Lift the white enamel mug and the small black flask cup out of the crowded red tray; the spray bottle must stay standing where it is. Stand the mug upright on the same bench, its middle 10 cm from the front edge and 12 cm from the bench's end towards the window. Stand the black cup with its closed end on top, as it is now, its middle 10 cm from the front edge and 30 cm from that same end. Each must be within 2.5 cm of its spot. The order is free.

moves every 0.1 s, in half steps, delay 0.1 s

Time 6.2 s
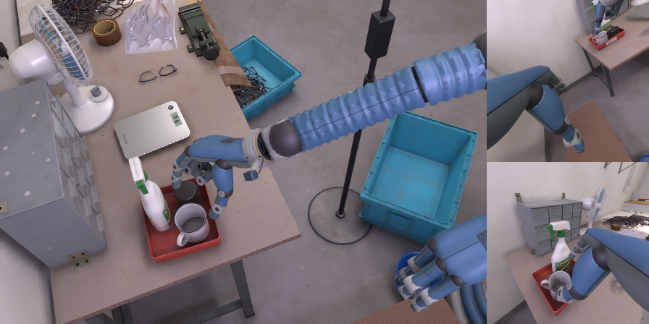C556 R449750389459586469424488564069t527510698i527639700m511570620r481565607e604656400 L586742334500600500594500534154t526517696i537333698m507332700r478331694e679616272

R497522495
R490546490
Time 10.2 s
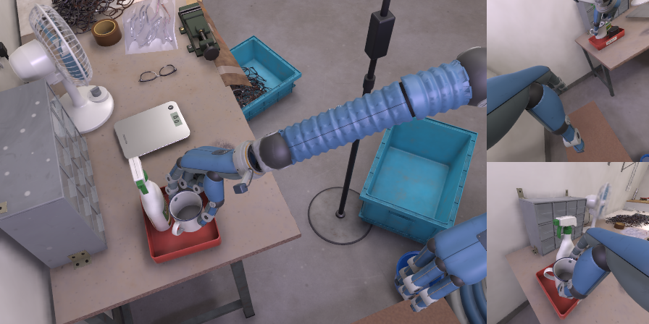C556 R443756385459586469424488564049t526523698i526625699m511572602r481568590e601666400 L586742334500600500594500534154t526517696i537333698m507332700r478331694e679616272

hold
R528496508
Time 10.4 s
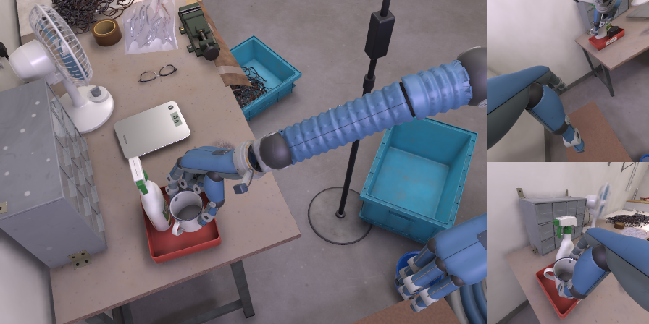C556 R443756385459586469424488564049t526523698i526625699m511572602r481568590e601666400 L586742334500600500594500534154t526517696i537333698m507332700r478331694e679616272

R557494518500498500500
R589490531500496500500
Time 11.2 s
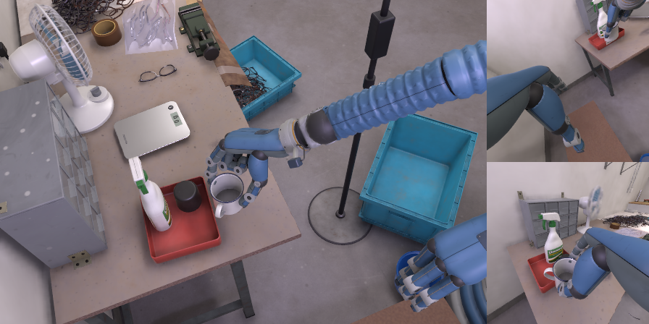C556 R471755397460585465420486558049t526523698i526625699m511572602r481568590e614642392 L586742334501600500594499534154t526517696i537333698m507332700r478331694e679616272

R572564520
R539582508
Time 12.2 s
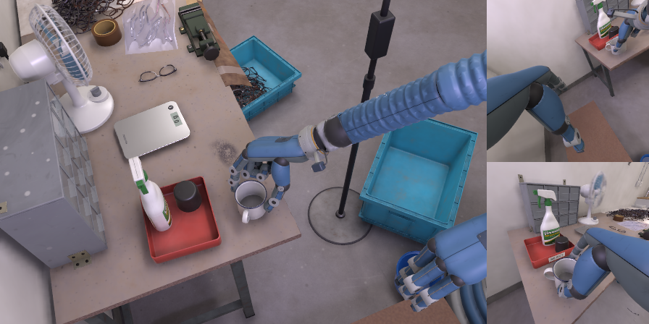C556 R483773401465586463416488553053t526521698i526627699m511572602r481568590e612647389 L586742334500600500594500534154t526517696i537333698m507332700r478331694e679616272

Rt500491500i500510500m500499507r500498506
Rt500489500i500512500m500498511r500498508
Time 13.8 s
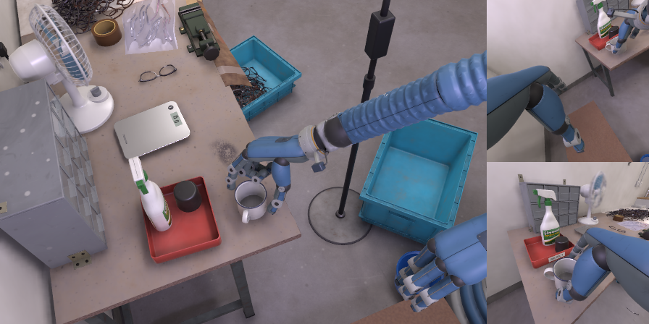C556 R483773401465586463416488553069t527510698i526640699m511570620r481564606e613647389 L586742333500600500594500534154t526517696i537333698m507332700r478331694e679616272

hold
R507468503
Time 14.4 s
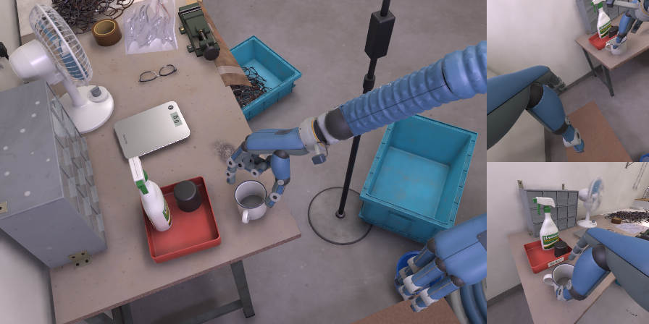C556 R482764402464586463417488554062t527514698i526635699m511570620r481564607e615642392 L586742333500600500594500534154t526517696i537333698m507332700r478331694e679616272

R418406529484526504500t500502500m500500499
R397426536481532504500t500510500i501489500m500500496r500500497
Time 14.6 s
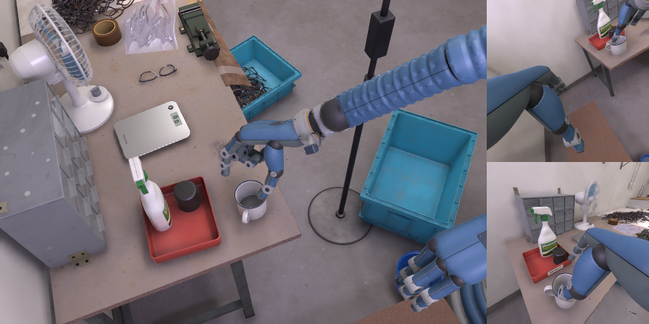C556 R477756404461584463420489559058t527517698i527632699m511570620r481564607e615637396 L586742333500600500594500534154t526517696i537333698m507332700r478331694e679616272

R385450537479536507500t500502500i500497500m500500499r500500499
R382482539478538509500i500502500m500500501r500500501
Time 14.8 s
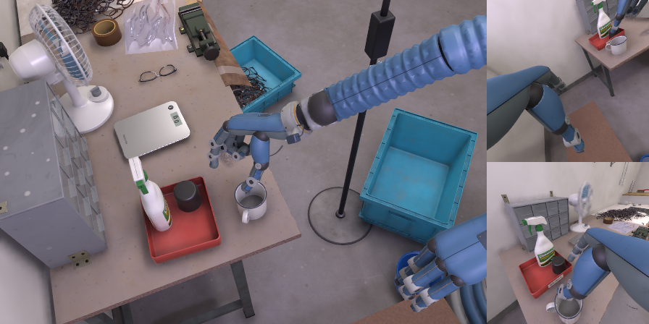C556 R468750407458582462426493567051t527521698i527626700m511570617r481565605e614637401 L586742334500600500594500534154t526517696i537333698m507332700r478331694e679616272

R387510536479536509500r500500502
R406522530482532510500
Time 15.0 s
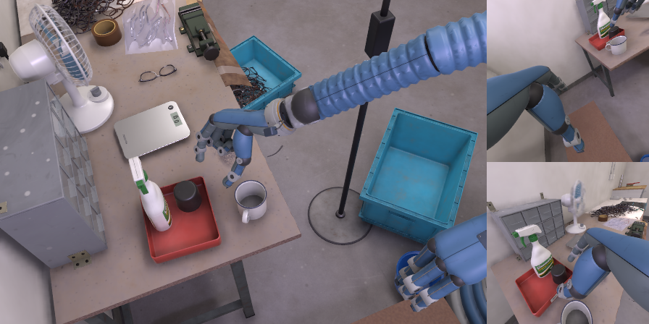C556 R458749410453579461433497574054t527520698i527629700m511570619r481564606e610642405 L586742334500600500594500534154t526517696i537333698m507332700r478331694e679616272

R431524520488524509500
R461514511
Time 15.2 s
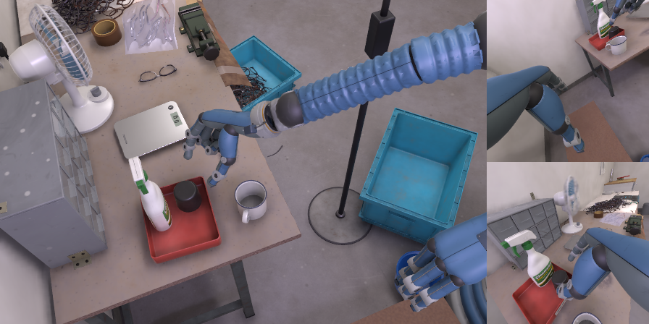C556 R449751413449577461440500580055t527519698i527631700m511570619r481565607e605650406 L586742334500600500594500534154t526517696i537333698m507332700r478331694e679616272

R485504506497508507500
hold
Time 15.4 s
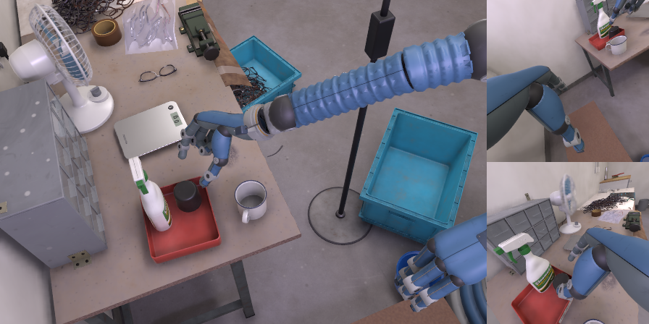C556 R446753414447575462443501582055t527519698i527631700m511570619r481565607e602656406 L586742333500600500594500534154t526517696i537333698m507332700r478331694e679616272

hold
hold
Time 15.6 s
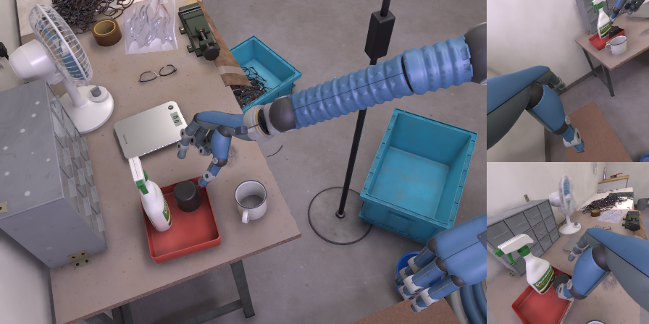C556 R446753414445575462444501583055t527519698i527631700m511570619r481565607e602657405 L586742333500600500594500534154t526517696i537333698m507332700r478331694e679616272

hold
R502496498
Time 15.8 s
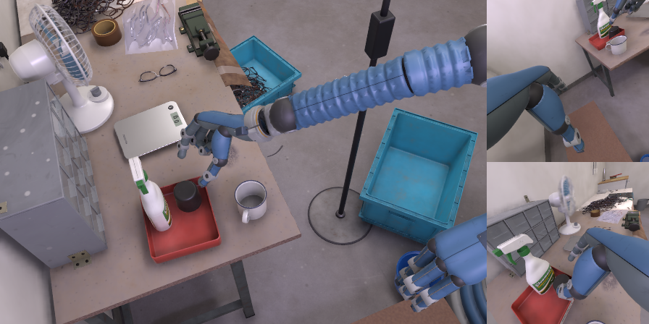C556 R445753414445574462444501583055t527519698i527631700m511570619r481565607e602657404 L586742333500600500594500534154t526517696i537333698m507332700r478331694e679616272

R501498496
R494518491
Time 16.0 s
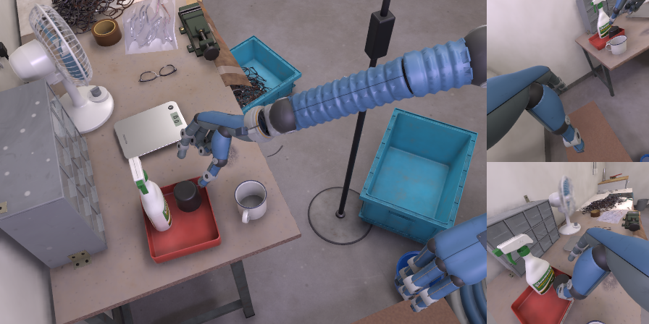C556 R445753414445574462444500583055t527519698i527631700m511570619r481565607e602657404 L586742333500600500594500534154t526517696i537333698m507332700r478331694e679616272

R484542485
R473568480500502502500
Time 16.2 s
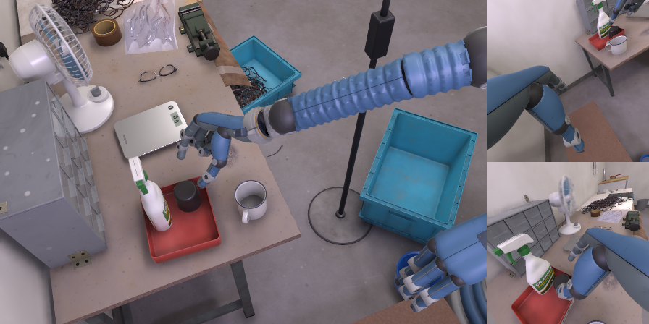C556 R444755413445575462444500583055t527519698i527631700m511570619r481565607e601660404 L586742333500600500594500534154t526517696i537333698m507332700r478331694e679616272

R468580479e466622502
R470574478e472618504
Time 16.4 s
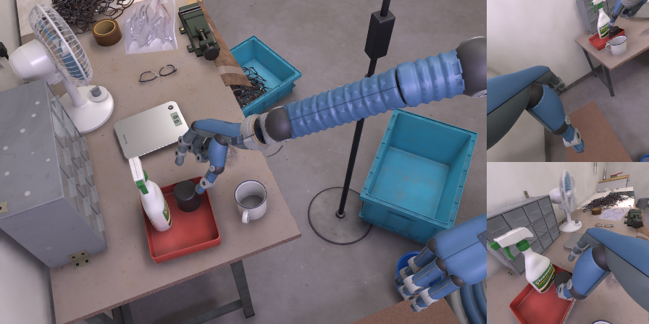C556 R442760412445575463444501583055t527519698i527631700m511570619r481565607e600664404 L586742333500600500594500534154t526517696i537333698m507332700r478331694e679616272

R478558483e476604510
R485542487
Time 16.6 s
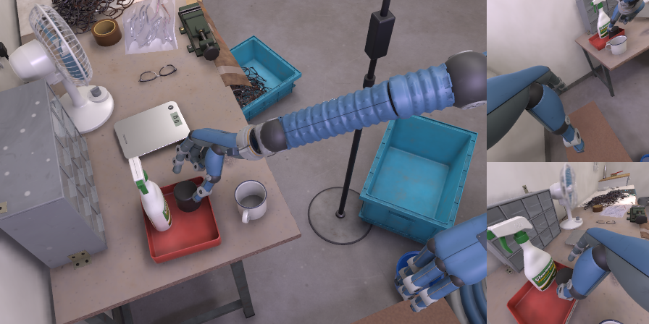C556 R439767410445575463444500583055t527519698i527631700m511570619r481565607e598672404 L586742334500600500594500534154t526517696i537333698m507332700r478331694e679616272

R490530492
R497518495
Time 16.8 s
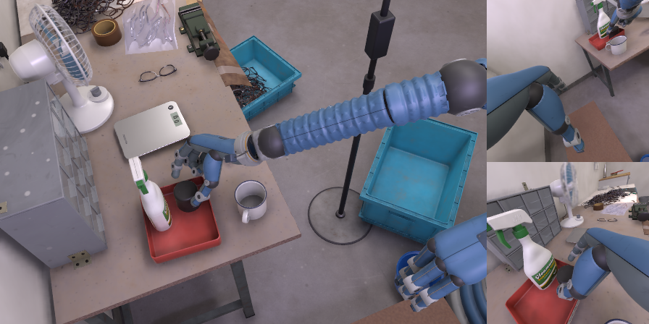C556 R438771409445575463444500583055t527519698i527631700m511570619r481565607e597678404 L586742334500600500594500534154t526517696i537333698m507332700r478331694e679615272

R500508498
hold
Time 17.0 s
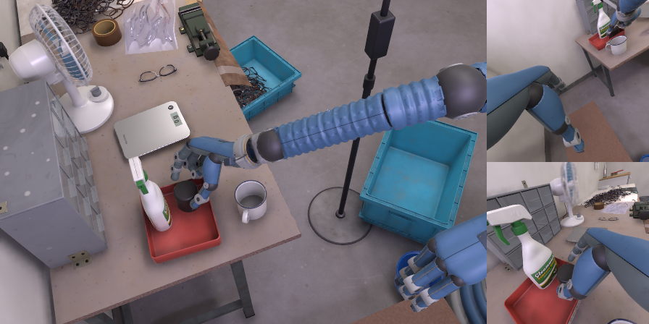C556 R437773409444574463444500583055t527519698i527631700m511570619r481565607e596681404 L586742333500600500594500534154t526517696i537333698m507332700r478331694e679615272

Rt500506500i500496500
Rt500514500i500488500
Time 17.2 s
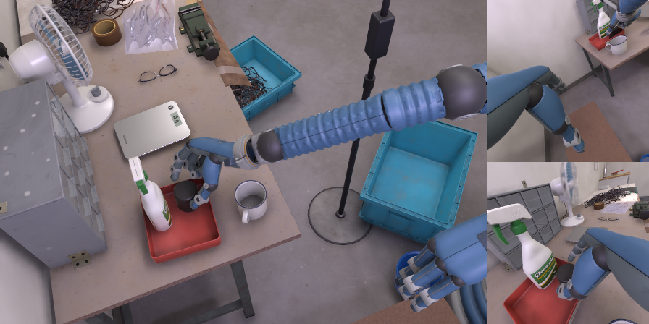C556 R437773409444574463444500583055t527519698i527631700m511570619r481565607e596682404 L586742333500600500594500534154t526517696i537333698m507332700r478331694e679615272

hold
Rt500511500i500488500
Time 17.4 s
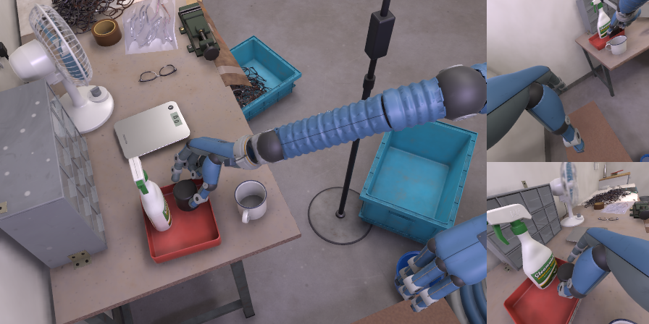C556 R437773409444574463445500583043t527528698i527623700m511570619r481565607e596682404 L586742333500600500594500534154t526517696i537333698m507332700r478331694e679615272

Rt500501500i500496500
Rt500511498i501487498m500500496r500501496
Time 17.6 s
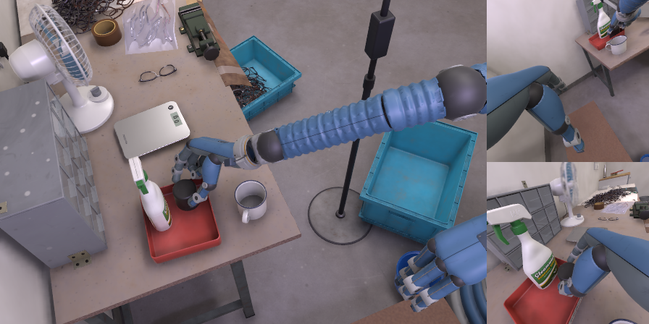C556 R437773409444574463445500583042t527529698i527622700m511570619r481565607e596682404 L586742333500600500594500534154t526517696i537333698m507332700r478331694e679615272

R505496497t501521496i503478496m500499495r500500495
Rt501525495i503476495m500499495r500500495
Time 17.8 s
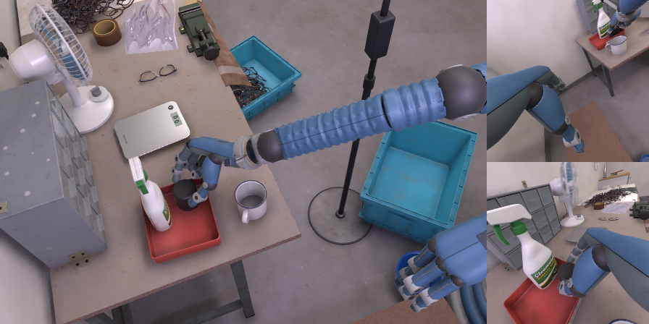C556 R437773409444574463445500583041t527529698i527621700m511570617r481565604e596682404 L586742333500600500594500534154t526517696i537333698m507332700r478331694e679616272

R505492497t501528495i503473495m500500495r500500495
R504474499m500500495r500500495
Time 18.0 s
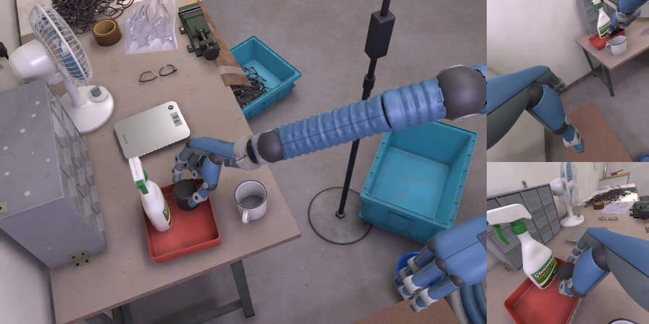C556 R437773409444574463445500583040t527529698i527621699m511570614r481565601e596682404 L586742333500600500594500534154t526517696i537333698m507332700r478331694e679616272

R504454499t502528495m500500495r500501495
R504430499m500500495r500501496
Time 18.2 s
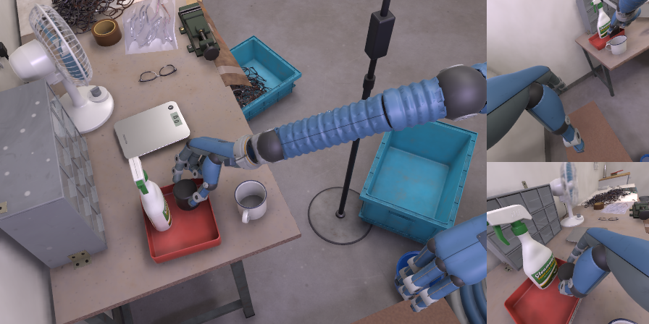C556 R437771409444574463445500583040t525529698i526620699m511570610r481565597e596680403 L586742333500600500594500534154t526517696i537333698m507332700r478331694e679616272

R505420497m500500495r500501496
R505426497m500500495r500501496
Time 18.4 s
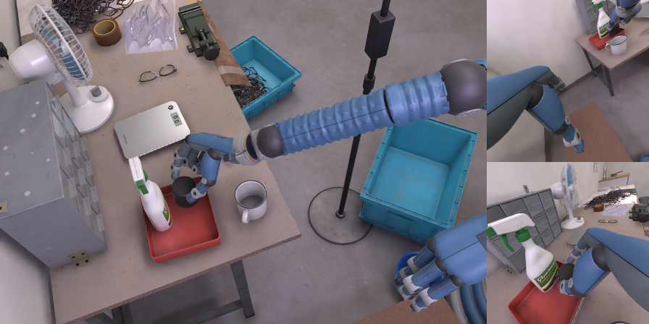C556 R437766409444574463445500583038t526531698i526619699m511570607r481566595e597678403 L586742334500600500594500534154t526517696i537333698m507332700r478331694e679616272

R505442497m500501496r500501496
R504462499
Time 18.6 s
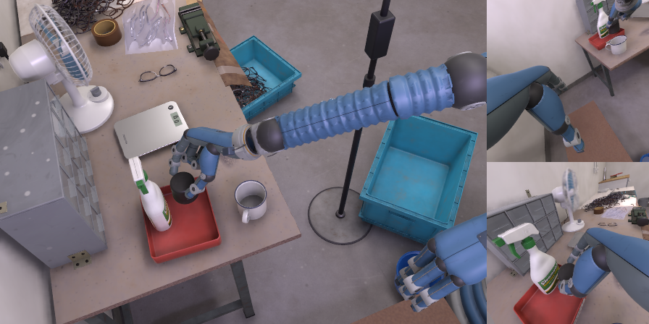C556 R437760408444574463445500583038t526530698i526619699m511570604r481567592e597673404 L586742333500600500594500534154t526517696i537333698m507332700r478331694e679615272

Rm500502498r500502498
hold
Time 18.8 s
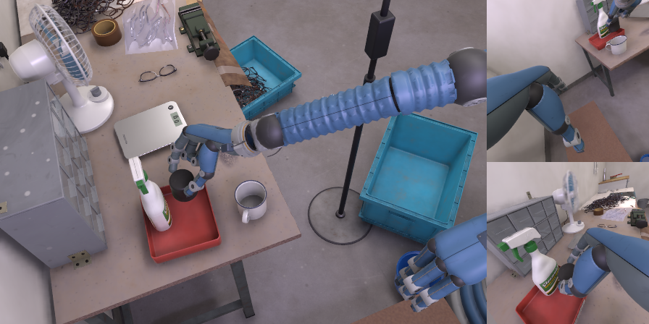C556 R437758409444574463445500583039t526530698i526619699m511571603r481567591e598671404 L586742333500600500594500534154t526517696i537333698m507332700r478331694e679616272

hold
hold
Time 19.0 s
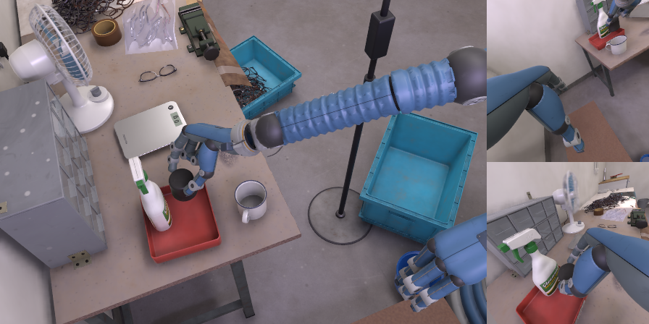C556 R437757409444574463445500583039t526530698i526619699m511572602r481569590e598670405 L586742334500600500594500534154t526517696i537333698m507332700r478331694e679616272

hold
hold
R505494497
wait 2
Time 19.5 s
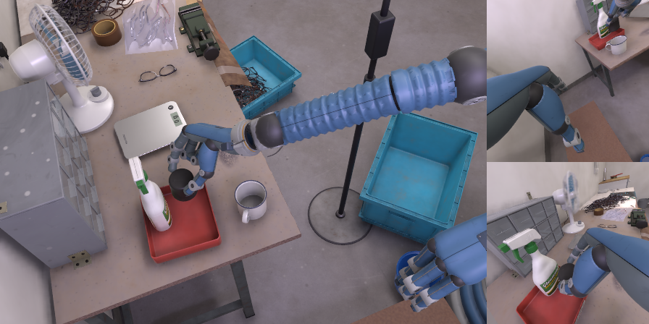C556 R437757409444574463445500583039t526530698i526619699m511572602r481569590e598670405 L586742333500600500594500534154t526517696i537333698m507332700r478331694e679615272

hold
hold
R525496519
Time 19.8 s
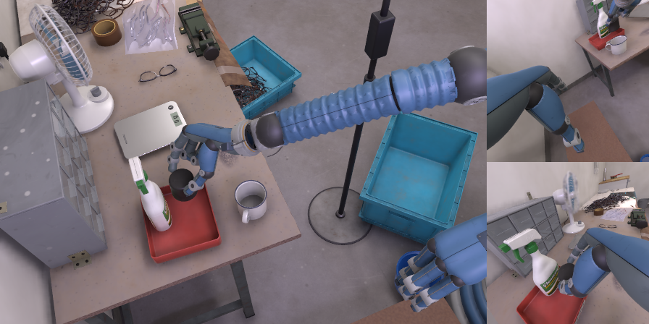C556 R437757408444574463445500583039t526530698i526619699m511572602r481569590e598670404 L586742333500600500594500534154t526517696i537333698m507332700r478331694e679615272

R547494543
R572492572
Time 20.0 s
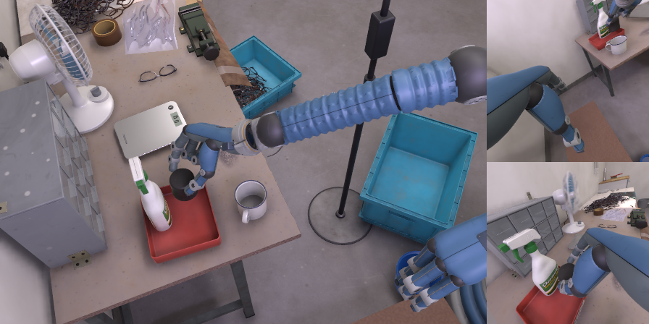C556 R438757410444574463445500583039t526530698i526619699m511572602r481569590e598669404 L586742333500600500594500534154t526517696i537333698m507332700r478331694e679616272

R588490589
R598492597
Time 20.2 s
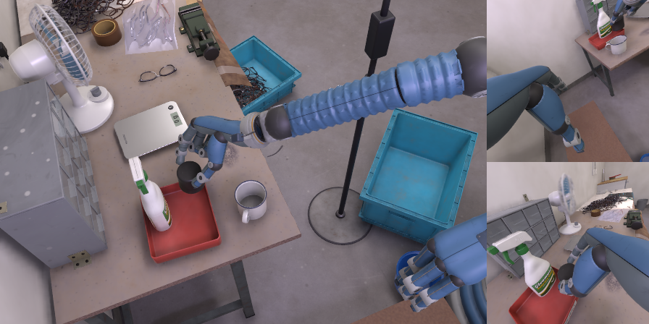C556 R444757416443573463445499583039t526530698i526619699m511572602r481569590e600663403 L586742334500600500594500534154t526517696i537333698m507332700r478331694e679616272

R603496600
R603500601501500496500
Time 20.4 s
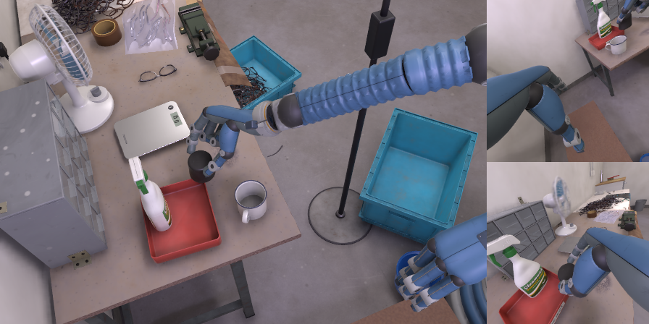C556 R451756424443573463445499583039t526530698i526619699m511572602r481569590e603656404 L586742334500600500594500534154t526517696i537333698m507332700r478331694e679616272

R598508597
R579534576e497488533
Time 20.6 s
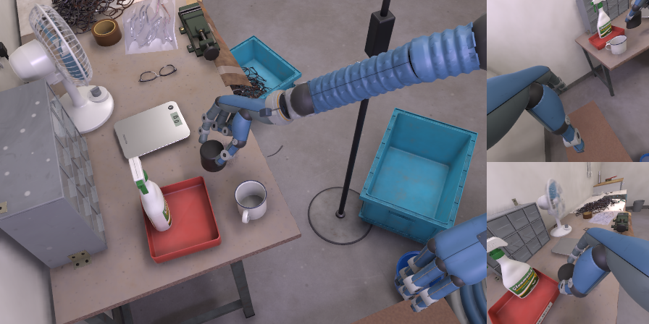C556 R459756433443573463445499583039t526530698i526619699m511572602r481569590e605650406 L586742333501600500594500534154t526517696i537333698m507332700r478331694e679616271

R555562551
R531582526
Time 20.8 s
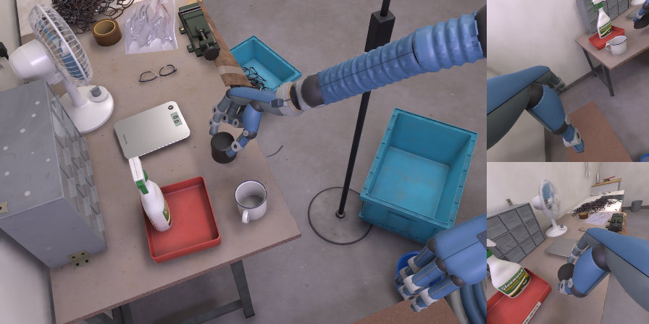C556 R466759439443574463445499583039t526530698i526619699m511572602r481569590e606646408 L586742334500600500594500534154t526517696i537333698m507332700r478331694e679616271

R513584511
R507564503
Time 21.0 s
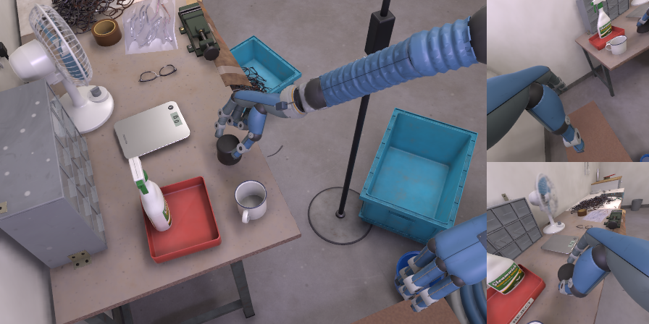C556 R468766441444574463444500583039t526530698i526619699m511572602r481569590e605649409 L586742333500600500594500534154t526517696i537333698m507332700r478331694e679616271

R504542501
R506520499
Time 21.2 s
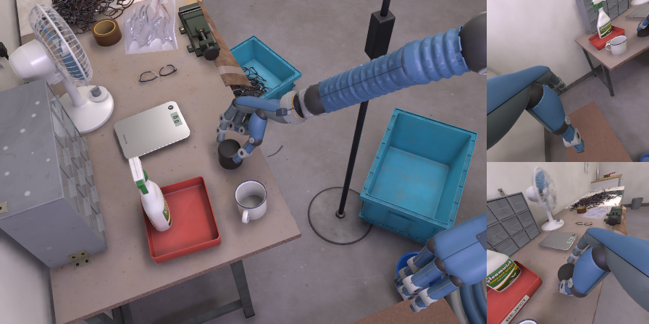C556 R468772442444574463444500583039t526530698i526619699m511572602r481569590e603653408 L586742334500600500594500534154t526517696i537333698m507332700r478331694e679616271

hold
hold
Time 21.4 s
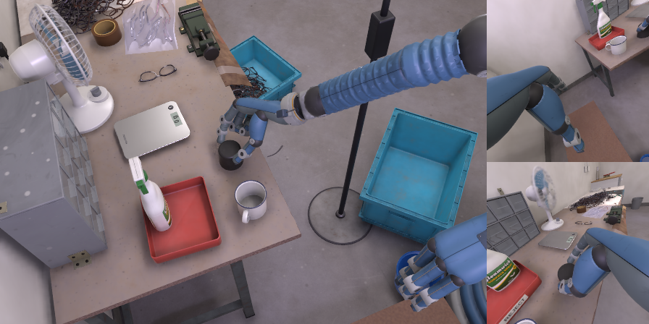C556 R468773442444574463444500583039t528531698i526619699m511572602r481569590e602655408 L586742334500600500594500534154t526517696i537333698m507332700r478331694e679615272

R503506497
hold
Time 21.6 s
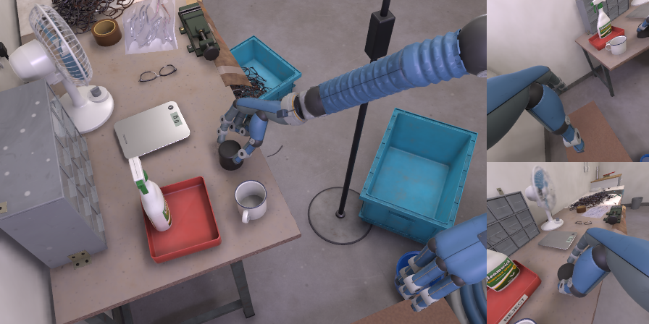C556 R468773442444574463445500583039t529531698i526619699m511572602r481569590e602655408 L586742334500600500594500534154t526517696i537333698m507332700r478331694e679616272

hold
Rt499513498i502487498
Rt501500500i500499500
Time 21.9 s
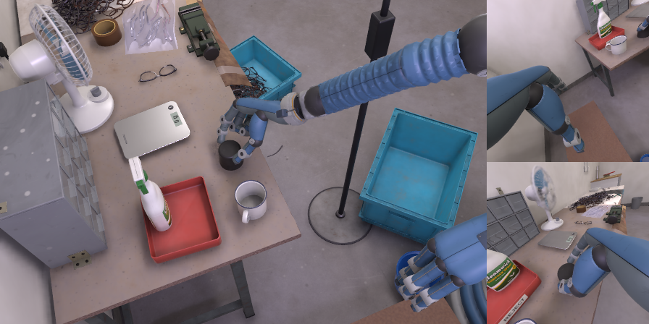C556 R468773442444574463445500583039t529531698i526619699m511572602r481569590e602655408 L586742333500600500594500534154t526517696i537333698m507332700r478331694e679616272

Rt500498500i500501500
Rt500497500i500502500
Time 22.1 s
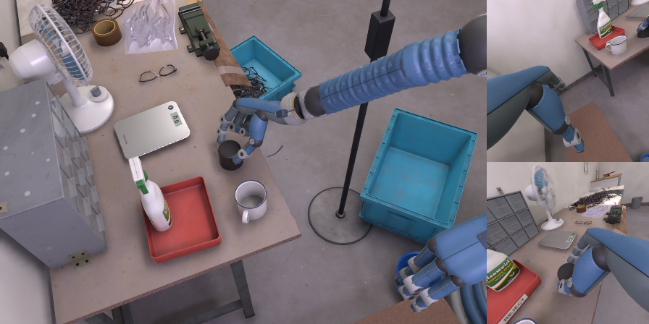C556 R468773442444574463444500583041t530530698i526621700m511572602r481569590e602655408 L586742333500600500594500534154t526517696i537333698m507332700r478331694e679616272

Rt499496500i500503500
Rt498491500i500507500m500499504r500498504
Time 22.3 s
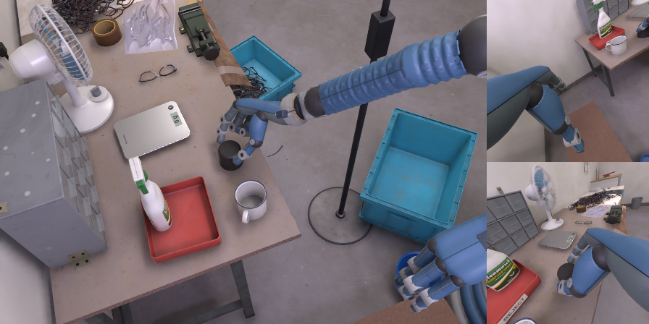C556 R468774442444574463444500583043t530528698i526623700m511572602r481569590e602655408 L586742333500600500594500534154t526517696i537333698m507332700r478331694e679616272

Rt497487500i500512500m500498511r500497509
R502494500t497492500i500509500m500497512r500496510
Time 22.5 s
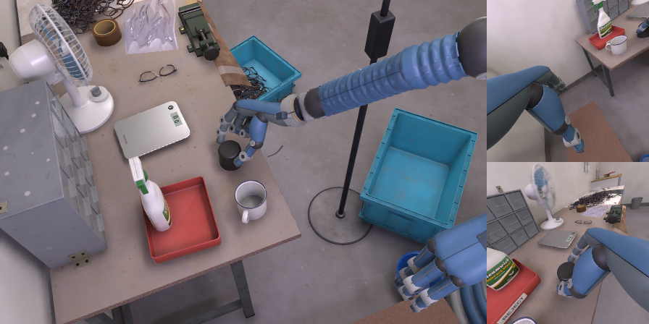C556 R468774442444574463444500583050t529523698i526627700m511571604r481567592e602656408 L586742333500600500594500534154t526517696i537333698m507332700r478331694e679616271

Rt498498500i500502500m500499511r500498510
Rm500500507r500499507
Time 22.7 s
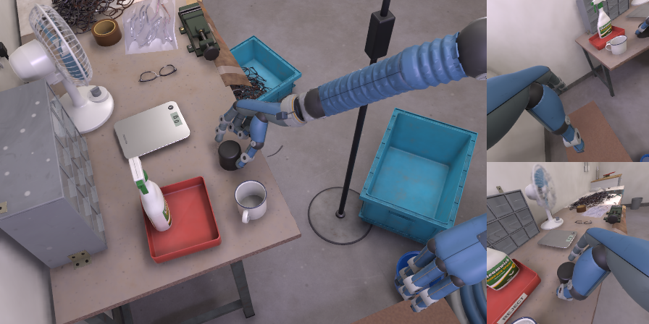C556 R468774442444574463445500583059t527517698i526634700m511569613r481565599e602656407 L586742333500600500594500534154t526517696i537333698m507332700r478331694e679616271

R504484499i500497500m500501505r500500505
R508464500r500500503
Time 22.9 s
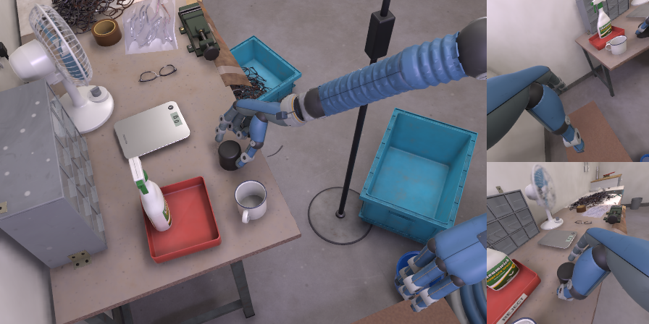C556 R468774442444574463445500583056t526518698i526632700m511569618r481564604e602656407 L586742334500600500594500534154t526517696i537333698m507332700r478331694e679616272

R517438502
R529418502
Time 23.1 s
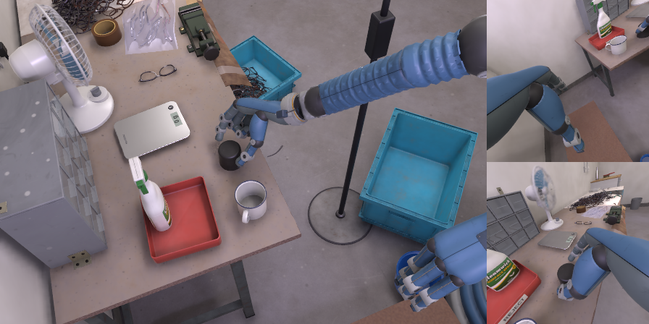C556 R468772442444574463445500583056t526518698i526631700m511570619r481564606e602655408 L586742334500600500594500534154t526517696i537333698m507332700r478331694e679616272

R543406500
R556402495e544420502
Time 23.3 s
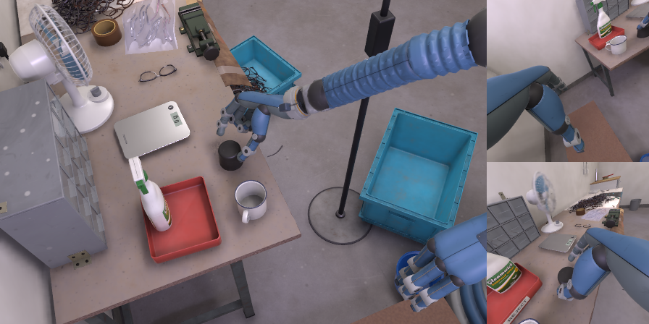C556 R470765443444574463445499583056t526518698i526631700m511570619r481564606e605649408 L586742334500600500594500534154t526517696i537333698m507332700r478331694e679616271

R566406491
R567412489
